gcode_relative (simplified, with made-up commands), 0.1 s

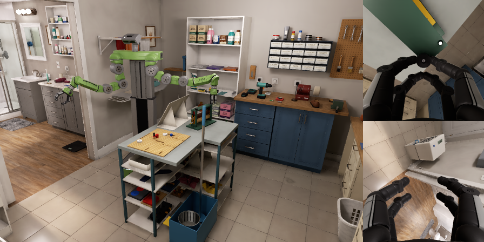R 546 -553 266, 56 -43 -70, 56 -43 71, 53, tips 19 -34 146, 18 35 146, -18 35 146, -18 -34 146. L -8 817 208, -1 0 -100, -95 -31 0, 21, tips 18 18 146, 18 -19 146, -18 -5 146, -18 5 146. Base. Camera 2361 1094 896, -91 -23 -35, -25 97 1

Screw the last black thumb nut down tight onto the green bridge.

T1 G91 G1 X0.0 Y0.0 Z0.0 A0.0 B0.0 C0.0 S53.4
T2 G91 G1 X3.8 Y-0.2 Z0.0 A0.0 B-0.1 C-11.7 S6.9
